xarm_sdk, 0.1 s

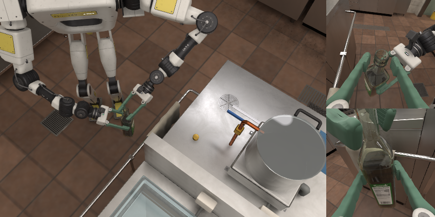R 553 193 843, 25 92 -31, 97 -26 1, 61. L 552 187 945, 50 -72 -47, -82 -57 1, 50. Camera 1295 249 2390, -46 8 -88, 13 99 2
right.set_servo_cartesian([552.6, 192.9, 843.0, 178.2, -71.9, 76.8])
right.set_gripper_position(415)
left.set_servo_cartesian([552.2, 186.8, 945.5, 179.1, -61.8, -54.3])
left.set_gripper_position(343)

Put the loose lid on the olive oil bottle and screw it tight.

right.set_servo_cartesian([552.2, 192.7, 845.0, 178.3, -72.0, 76.7])
right.set_gripper_position(355)
left.set_servo_cartesian([547.5, 193.6, 950.5, 179.2, -61.8, -54.4])
